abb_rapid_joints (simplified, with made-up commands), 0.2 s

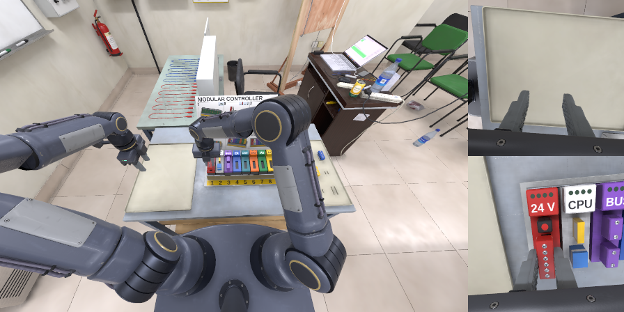R joints -38 56 0 82 -20 56 51, 447 96 116, 0 0 -100, 0 -100 0, 19. L joints 47 19 37 103 -35 62 -84, 412 359 180, 0 0 -100, 100 0 0, 42. Torso joints 525. Base. Head -2 54. Camera 45 -1 729, 58 -2 -81, -4 -100 0
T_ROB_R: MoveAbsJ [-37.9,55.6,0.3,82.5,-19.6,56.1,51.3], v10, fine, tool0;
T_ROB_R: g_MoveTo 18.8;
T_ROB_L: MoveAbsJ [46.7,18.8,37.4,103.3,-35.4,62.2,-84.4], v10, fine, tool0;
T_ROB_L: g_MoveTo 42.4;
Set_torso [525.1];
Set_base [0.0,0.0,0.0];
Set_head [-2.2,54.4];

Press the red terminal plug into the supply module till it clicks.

T_ROB_R: MoveAbsJ [-37.5,55.4,0.4,83.0,-19.5,55.4,51.1], v10, fine, tool0;
T_ROB_R: g_MoveTo 0.0;
